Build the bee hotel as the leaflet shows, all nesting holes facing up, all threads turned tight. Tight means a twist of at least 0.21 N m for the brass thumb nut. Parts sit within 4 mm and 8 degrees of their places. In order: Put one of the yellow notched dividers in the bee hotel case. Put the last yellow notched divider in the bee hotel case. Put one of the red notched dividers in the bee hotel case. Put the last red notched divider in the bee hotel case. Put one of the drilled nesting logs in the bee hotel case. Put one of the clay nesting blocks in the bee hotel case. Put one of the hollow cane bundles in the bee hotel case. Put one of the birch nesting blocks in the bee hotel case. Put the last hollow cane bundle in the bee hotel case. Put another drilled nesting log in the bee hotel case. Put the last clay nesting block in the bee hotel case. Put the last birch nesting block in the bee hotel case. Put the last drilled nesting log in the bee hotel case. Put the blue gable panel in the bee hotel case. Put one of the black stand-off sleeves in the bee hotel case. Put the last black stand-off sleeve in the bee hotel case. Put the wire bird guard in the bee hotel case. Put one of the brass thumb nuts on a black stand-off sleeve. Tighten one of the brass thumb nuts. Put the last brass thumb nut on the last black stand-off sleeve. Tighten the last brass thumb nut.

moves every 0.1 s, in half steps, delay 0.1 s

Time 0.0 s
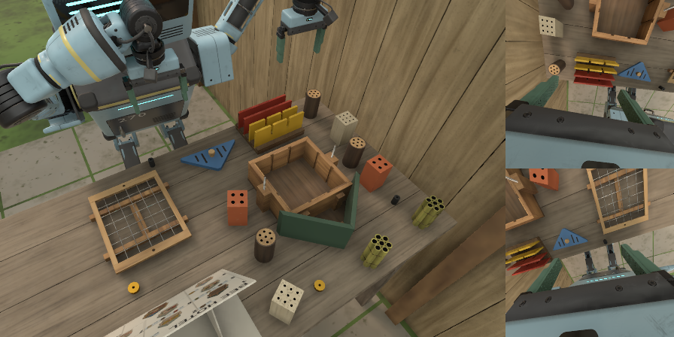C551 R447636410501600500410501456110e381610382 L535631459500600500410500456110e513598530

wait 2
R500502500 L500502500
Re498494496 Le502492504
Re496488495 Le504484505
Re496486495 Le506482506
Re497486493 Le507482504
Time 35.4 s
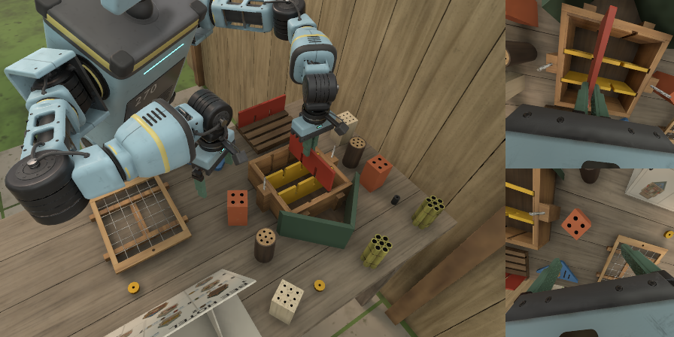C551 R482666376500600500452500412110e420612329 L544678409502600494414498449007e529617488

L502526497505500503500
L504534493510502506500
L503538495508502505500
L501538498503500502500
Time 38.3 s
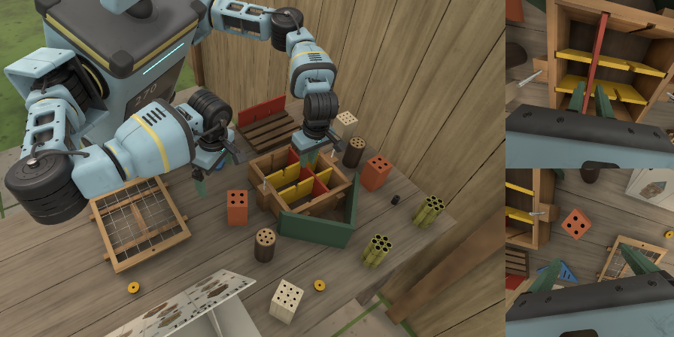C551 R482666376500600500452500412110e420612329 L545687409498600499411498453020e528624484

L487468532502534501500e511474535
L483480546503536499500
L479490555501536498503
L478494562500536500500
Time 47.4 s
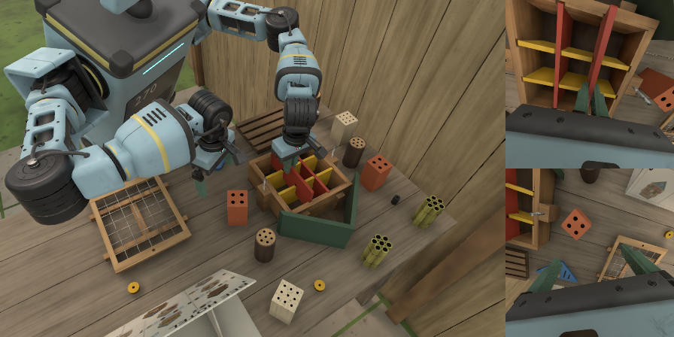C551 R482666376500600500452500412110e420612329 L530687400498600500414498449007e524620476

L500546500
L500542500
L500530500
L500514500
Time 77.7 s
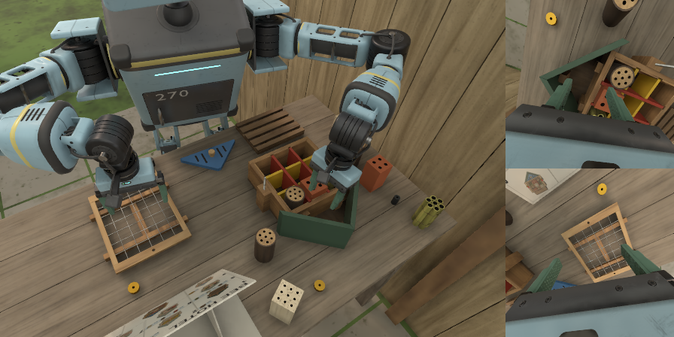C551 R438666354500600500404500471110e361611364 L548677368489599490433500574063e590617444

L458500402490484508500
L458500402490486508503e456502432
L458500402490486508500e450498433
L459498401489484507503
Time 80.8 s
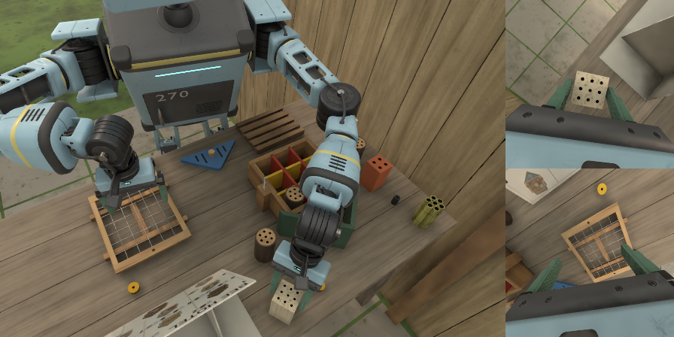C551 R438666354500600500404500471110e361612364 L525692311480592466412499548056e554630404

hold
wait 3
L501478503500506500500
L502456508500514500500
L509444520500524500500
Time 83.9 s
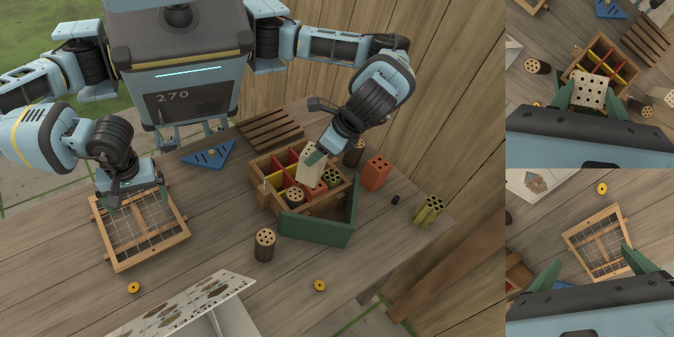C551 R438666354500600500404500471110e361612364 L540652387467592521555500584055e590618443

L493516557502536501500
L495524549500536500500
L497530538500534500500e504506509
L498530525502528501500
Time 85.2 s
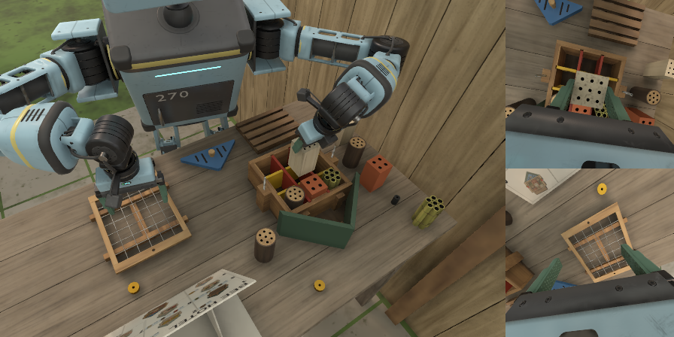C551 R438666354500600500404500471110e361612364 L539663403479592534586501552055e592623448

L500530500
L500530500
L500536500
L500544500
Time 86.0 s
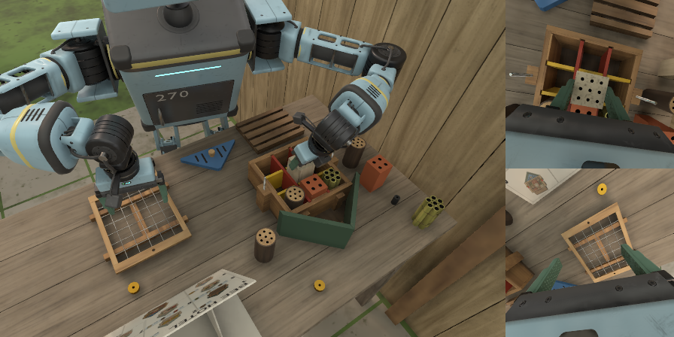C551 R438665354500600500404500471110e361612364 L539682403479592534586501552055e592630449

L500530500
L500516500
hold
hold
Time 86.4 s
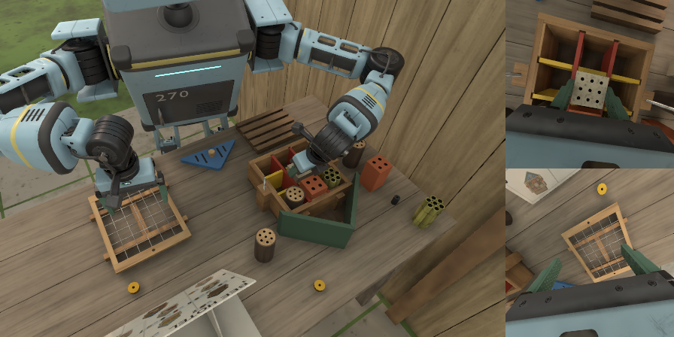C551 R438666354500600500404500471110e361612364 L539689403479592534586501552055e592633449

L500500500500500500510
L500500500500500500508
hold
hold
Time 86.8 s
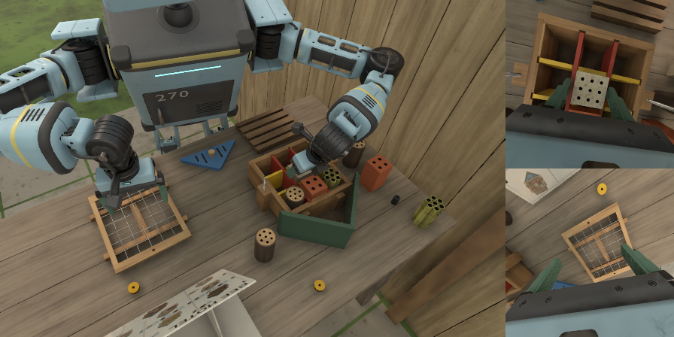C551 R438666354500600500404500471110e361612364 L539689403479592534586501552063e592633449

hold
hold
L500474500
L500448500500498500500
L504448498498486499500
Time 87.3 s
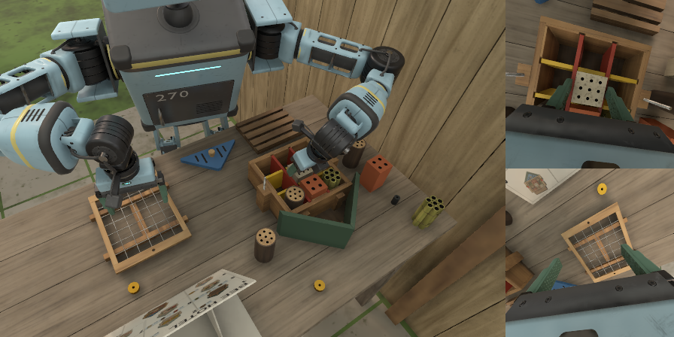C551 R438666354500600500404500471110e361612364 L539685403479592534586501552063e592632449

L510462495497472498500
L520476491495466497500
L529484488495464497503e510486532
L538494484496462495500e508488529
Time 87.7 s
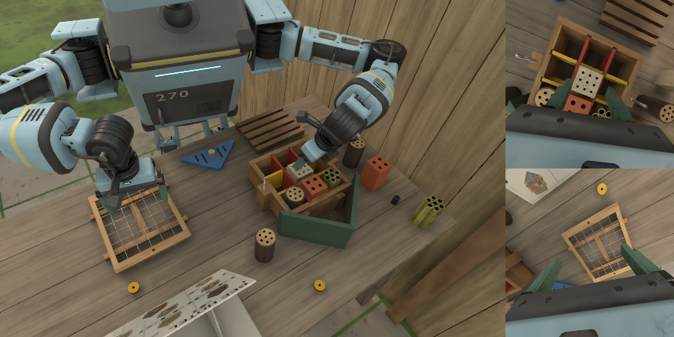C551 R438666354500600500404500471110e361612364 L541678402475593527576501566063e594629453

L544498483496462495500
L547502485496464495500
L549504482496462495500
L549504482499462494500
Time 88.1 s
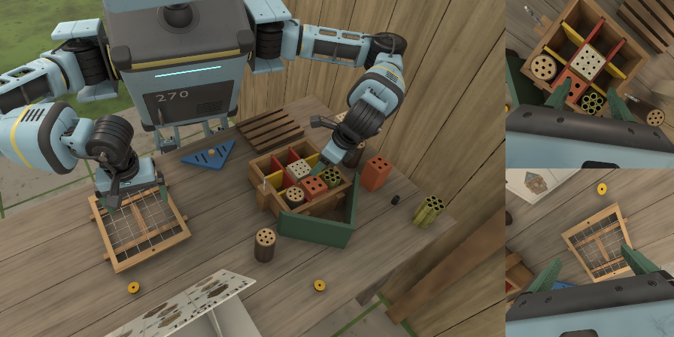C551 R438666354500600500404500471110e361612364 L550677398472594517554501584066e596627460

L548504483499464494500
L550504484497464493500
L550502484497462493503
L550502484499462494500
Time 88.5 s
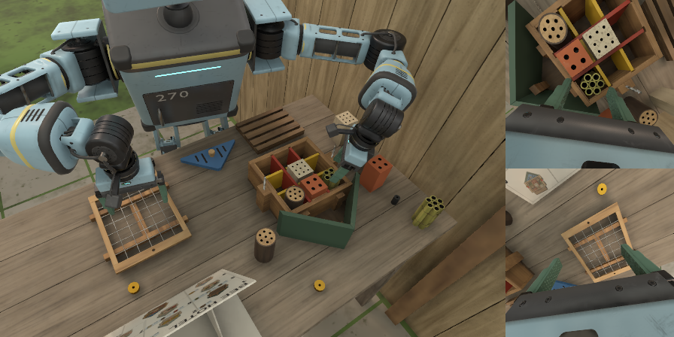C551 R438666354500600500404500471110e361612364 L563678394473596507524500597066e596628464

L549502482500464493500
L549504482500464493500
L551504483500462493500
L552502485500462493500e501492503
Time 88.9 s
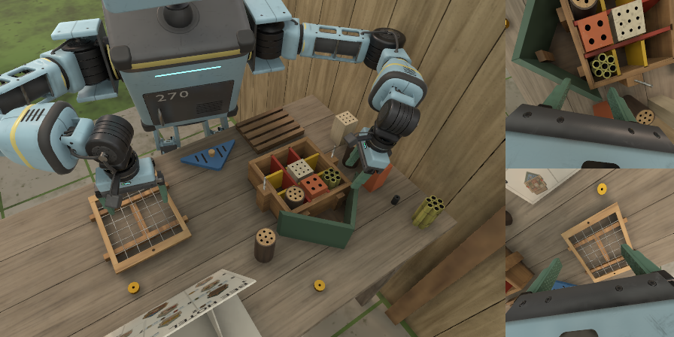C551 R438666354500600500404500471110e361612364 L574679390477597499496500600069e597628467

L552502485500464493500
L550502484502464494500
L552504485502462494503
L552504485502462494500
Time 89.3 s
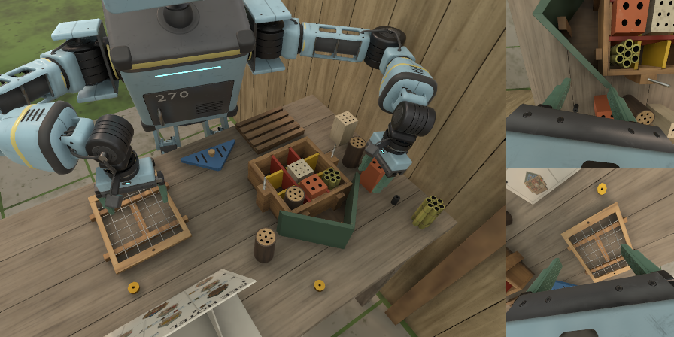C551 R438666354500600500404500471110e361612364 L585679387482598494468500595069e597627467

L552502485503462495500
L550502484503464495500
L549502486503464495500
L551502487503462495500
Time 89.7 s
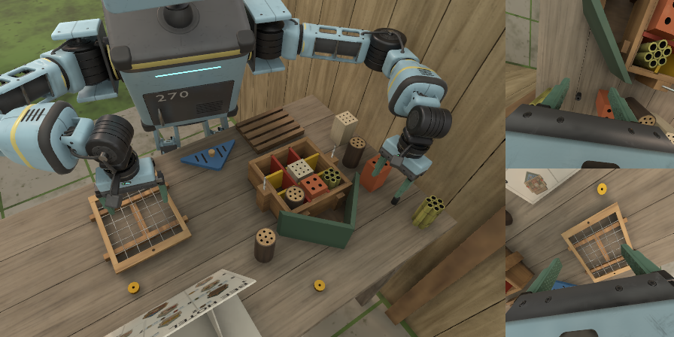C551 R438666354500600500404500471110e361612364 L596680384488599493443499582072e597627465

L552502485503462495500
L552504485503464495500
L551502487505464496503e494492475
L551502487505462496500
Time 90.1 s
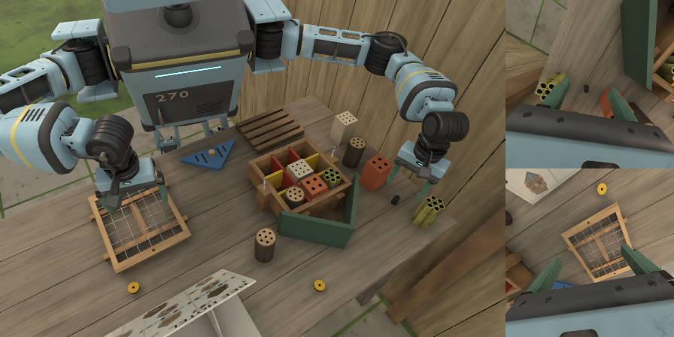C551 R438666354500600500404500471110e361612364 L608681381493600493422499562072e596627461

L551502487505462496500
L550504489507464497500
L549502486507464497500
L549502486505462496500
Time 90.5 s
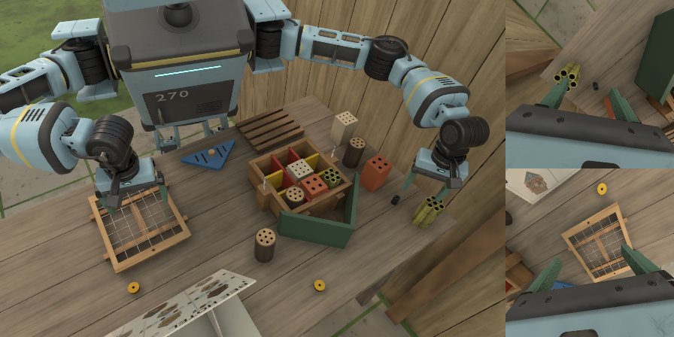C551 R438666354500600500404500471110e361612364 L618681379496600496409498541075e594626453

L548502488505464496500
L539502491504470498500
L529500492503478499500
L517500496
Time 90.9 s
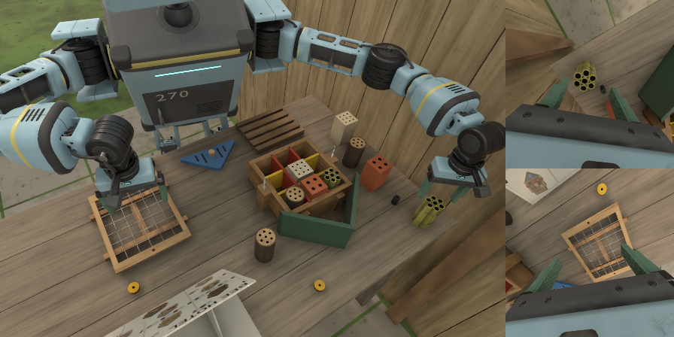C551 R438666354500600500404500471110e361612364 L628682376499600499401499513075e590626443

hold
L500500500500500500500
hold
hold
L502516501501500498500
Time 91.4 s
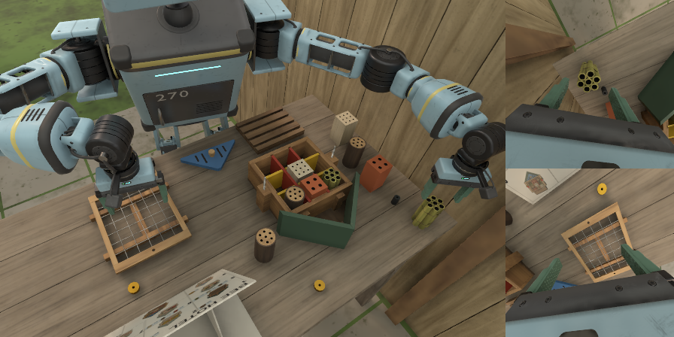C551 R438666354500600500404500471110e361612364 L630682375498600500401499511075e589626440

L503530502
L503536502
L502534501
L499534502
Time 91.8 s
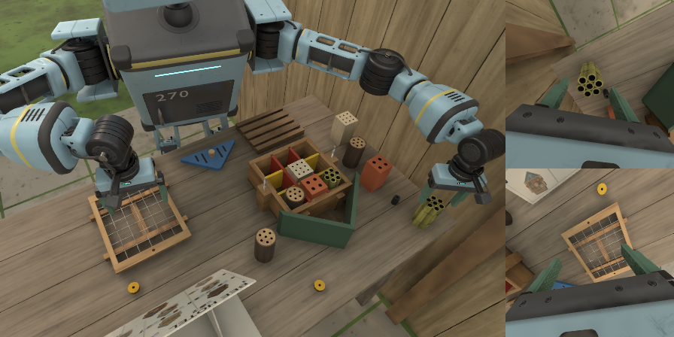C551 R438666354500600500404500471110e361612364 L630688376499600500401499511075e589629440

L500528500
L500516500
hold
L500500500
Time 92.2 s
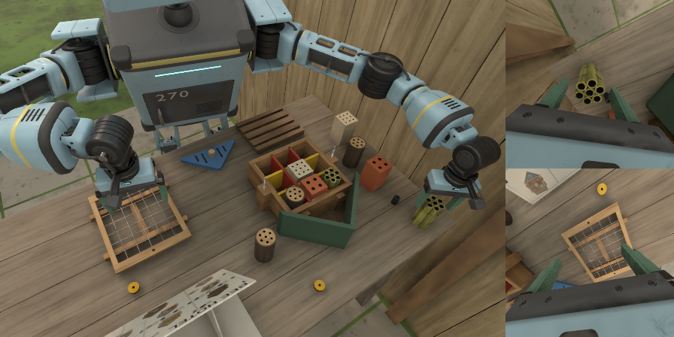C551 R438666354500600500404500471110e361612364 L630693376499600500401499511075e589631440

L502500501500500500464
hold
hold
hold
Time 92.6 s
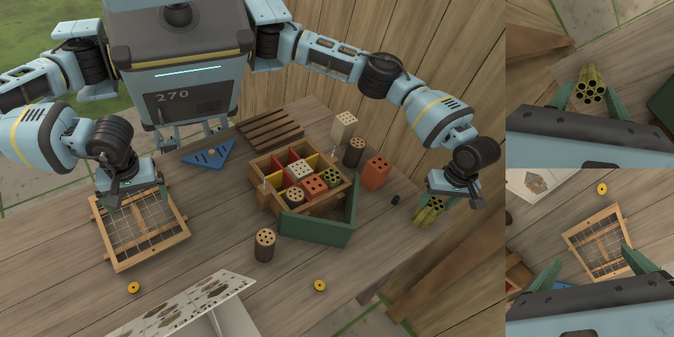C551 R438666354500600500404500471110e361612364 L630693376499600500401499511051e589631440

hold
hold
L500500500500500500492
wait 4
L493474500500502500500e506482506
L482446498500508500500e509470515
L455432496500514500500e513468527
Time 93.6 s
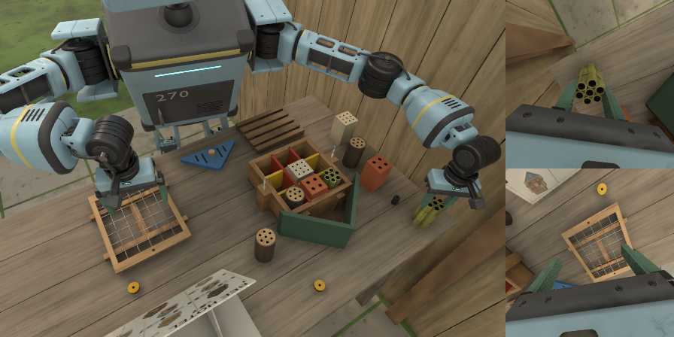C551 R438666354500600500404500471110e361612364 L630691376499600501401499511045e589630441

L430434494500520500500e515472533
L417438493500522500500
L413442492499522502500
L411446491499520502500
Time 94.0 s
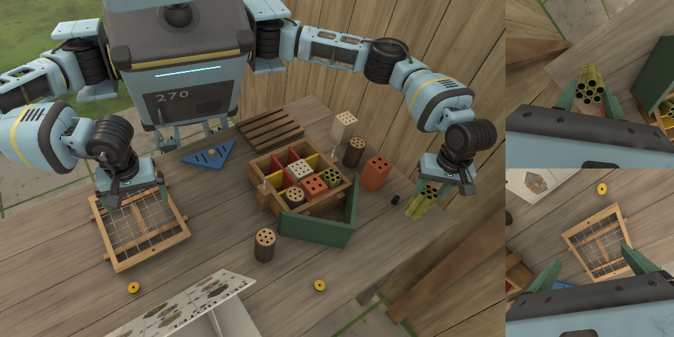C551 R438665354500600500404500471110e361612364 L619678375500600500403500523045e592624447

L409448490502520501500
L407450493502522501500
L405452497500522500500e497478493
L405458501500522500500e497476498
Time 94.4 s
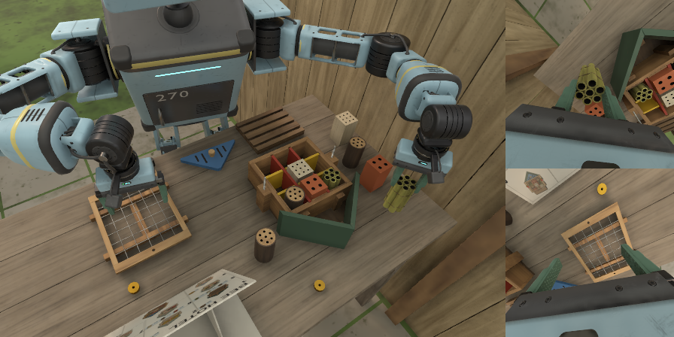C551 R438666354500600500404500471110e361612364 L596665373500600500408500540045e592620449

L402462505501522503500
L403468512501522503500
L401474518500520500500
L401478525500520500500
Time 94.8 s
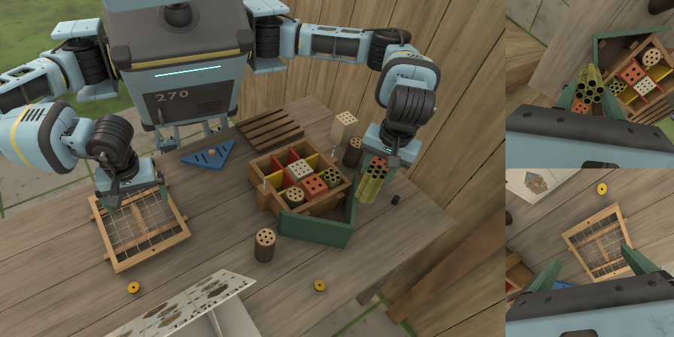C551 R438666354500600500404500471110e361612364 L575656374499600500416500555045e591616447

L403484531502522501500
L403490534501522503500e495488490
L404498539499522502500e495488492
L405504542499522502500e494492487
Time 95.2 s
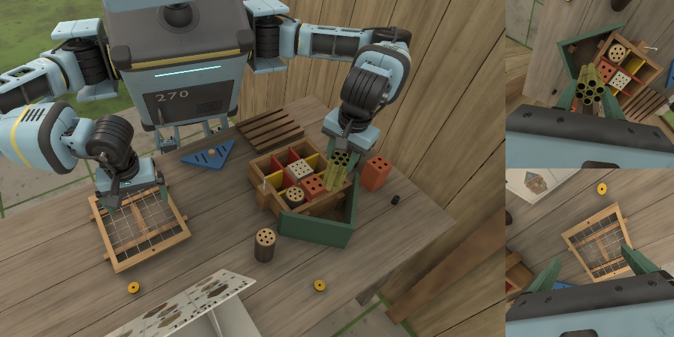C551 R438666354500600500404500471110e361612364 L554653380499600500426500568045e590615446

L407508543502522501500
L410520542502524501500
L417532538499524502500
L442540528499520502500
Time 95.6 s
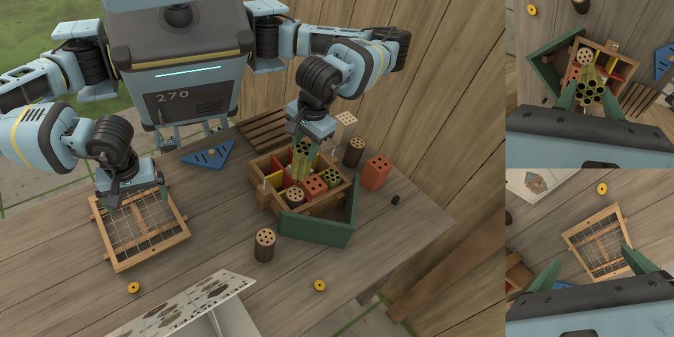C551 R438666354500600500404500471110e361612364 L533655390500600500439500579045e588614442

L470540514502514501500
L487526506502508501500
L497510501
hold
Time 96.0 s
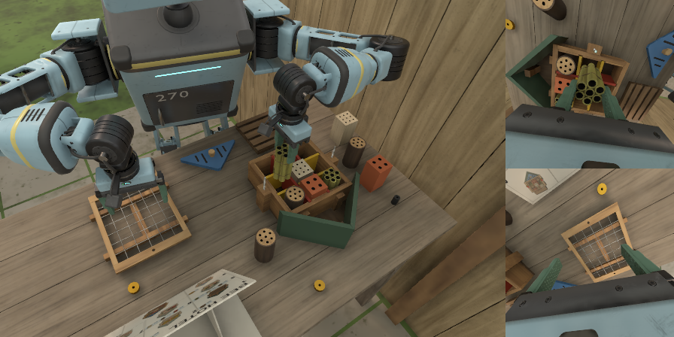C551 R438666354500600500404500471110e361612364 L524662394499600500448499586045e587617438

hold
L501518498
L501538498503500499500
L500540500e501514498
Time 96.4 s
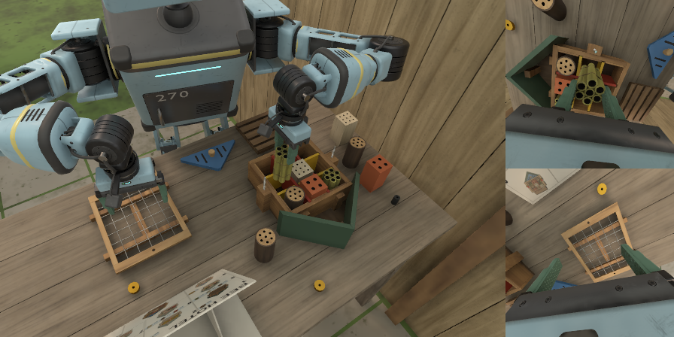C551 R438666354500600500404500471110e361612364 L525663394499600500449500586045e587618438

L500532500e502508501
L500530500
L500536500
L500542500
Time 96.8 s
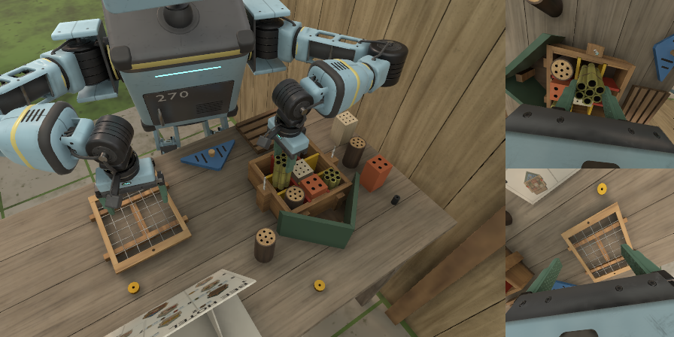C551 R438666354500600500404500471110e361612364 L525672394499600501449498586045e587621438

L500550500
L500554500
L500552500
L500542500
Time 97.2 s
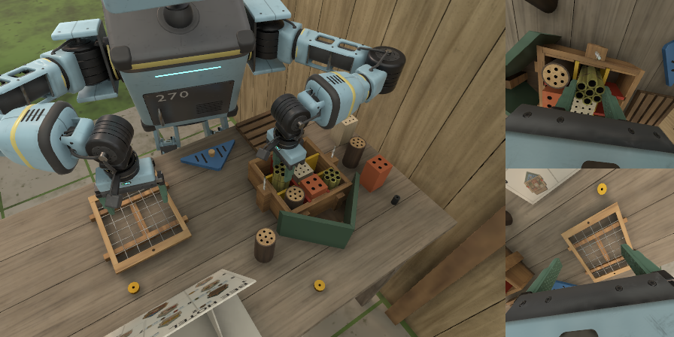C551 R438666354500600500404500471110e361612364 L525683394499600501449498586045e588626438

L500532500
L500516500
L500504500
hold
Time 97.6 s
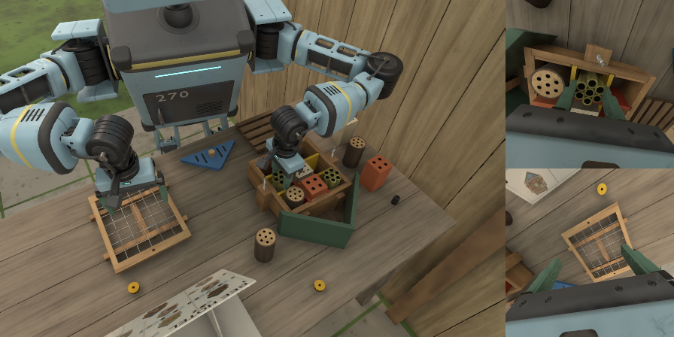C551 R438666354500600500404500471110e361612364 L525690394499600501448499586045e588630438

hold
L500500500500500500510
L500500500500500500506
hold
hold
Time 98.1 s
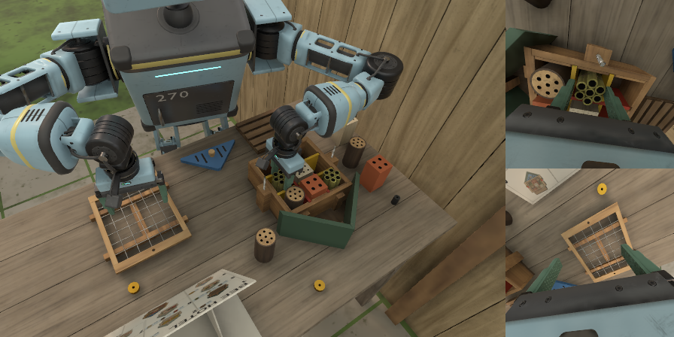C551 R438666354500600500404500471110e361612364 L525690394499600501448499586054e588630438

hold
hold
L500478500e502482501
L502454497500500500505
L507444481
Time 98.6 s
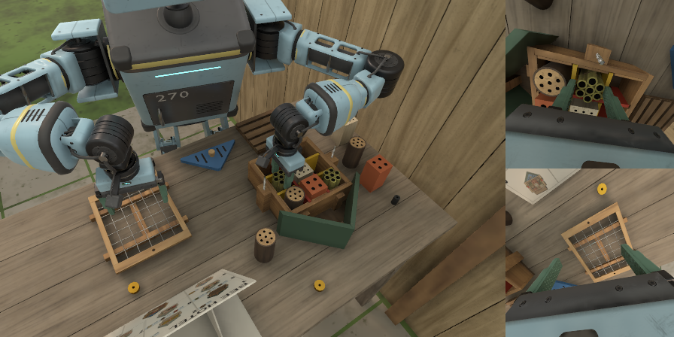C551 R438666354500600500404500471110e361612364 L525686394499600501448499586052e588628438

L511448460500502500505
L519466436
L522484417500502500506
L511498408e469496452
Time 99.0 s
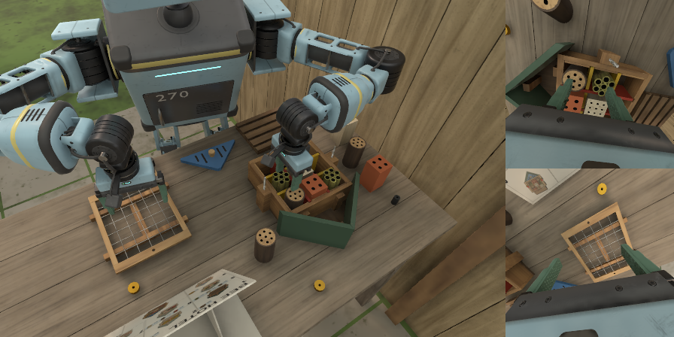C551 R438666354500600500404500471110e361612364 L528677383499600501449499586066e586624435

L493506406500502500505e457494440
L474510410498502499500
L458514417498502499505
L446514424
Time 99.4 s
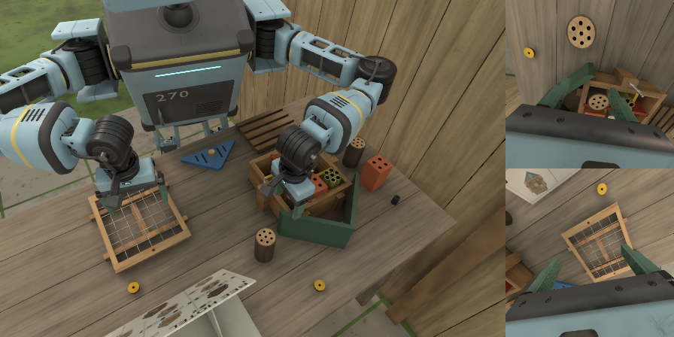C551 R438666354500600500404500471110e361612364 L525679363499600502450498587077e577623423

L442514430497502501503
L449512446
L462510462
L481506481
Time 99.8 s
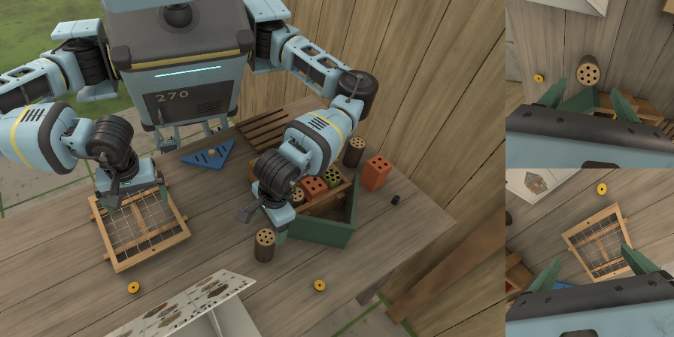C551 R438666354500600500404500471110e361612364 L514681350499600501451498587080e564625410

hold
L500500500
hold
L500504500
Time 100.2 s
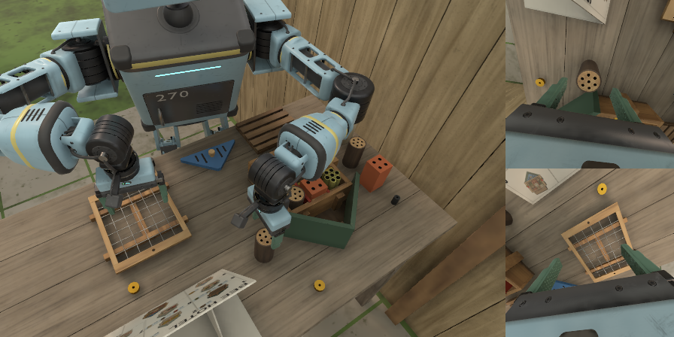C551 R438666354500600500404500471110e361612364 L513682348499600501451499587080e561626408

L501522498
L504542498
L503548499e500518500
L500542500
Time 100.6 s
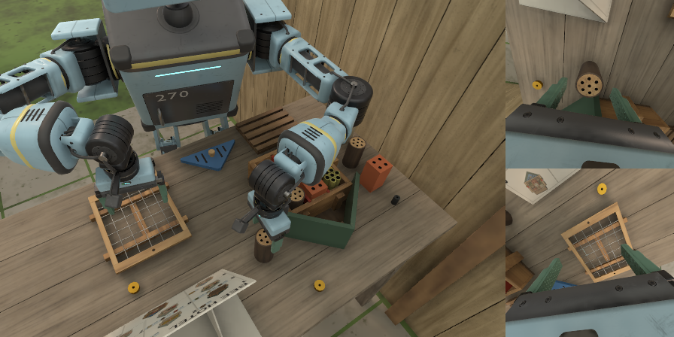C551 R438666354500600500404500471110e361612364 L513688348499600501451499587080e561628408

L500524500
hold
hold
L500500500500500500465
hold
